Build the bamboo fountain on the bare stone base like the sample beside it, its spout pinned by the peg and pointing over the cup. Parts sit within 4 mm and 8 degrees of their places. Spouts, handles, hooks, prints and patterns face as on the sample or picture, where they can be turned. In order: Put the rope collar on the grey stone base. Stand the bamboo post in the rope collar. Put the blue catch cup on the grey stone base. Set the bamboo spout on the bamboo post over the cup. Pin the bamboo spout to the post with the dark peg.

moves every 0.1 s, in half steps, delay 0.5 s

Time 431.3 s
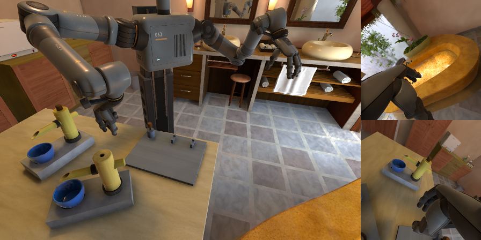C536 R441594370509599492423512563033t517522623i526572624m506571624r487540566e391515403 L611565438500600500449500586096t517513622i529394623m506393625r482393621e592574528

R554532570503468506500
R537534552502478504500e563520472
R521530528501488503500
R507516511
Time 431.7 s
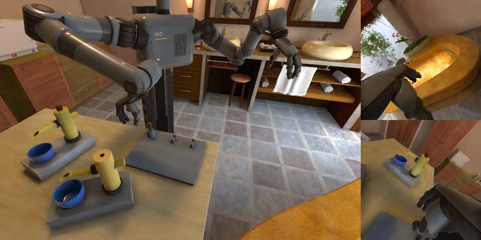C536 R453598386505600497410506543033t517522623i526572624m506571624r487540566e399517396 L611564438500600500449500586096t517513622i529394623m506393625r482393621e591574529

R499506502
hold
hold
R505516503
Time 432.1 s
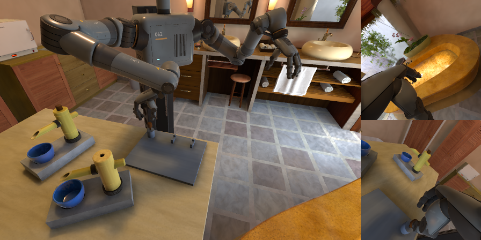C536 R465605403500600501402499519033t517522623i526572624m506571624r487540566e414523388 L612565438500600500449500586096t517513622i529394623m506393625r482393621e591574529

R508532507501498498500t500502500i500498500m500498500
R505536503t500504500i500496500m500496500
R502530501500500500500
R500516500t500502500i500499500m500499500
